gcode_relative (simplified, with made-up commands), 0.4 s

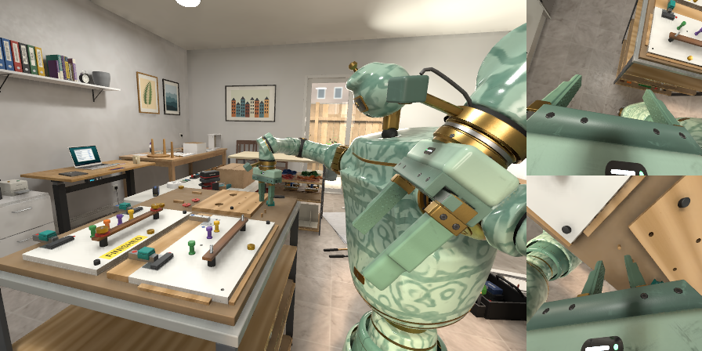R 379 -325 93, 1 1 -100, 62 -79 0, 36. L 369 372 254, 54 -22 -81, -38 -92 -1, 110. Base. Camera 520 610 376, -13 -97 -20, -99 13 2

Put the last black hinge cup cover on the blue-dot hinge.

T1 G91 G1 X-26.6 Y-90.5 Z-2.8 A0.1 B0.1 C-15.3 S36.2
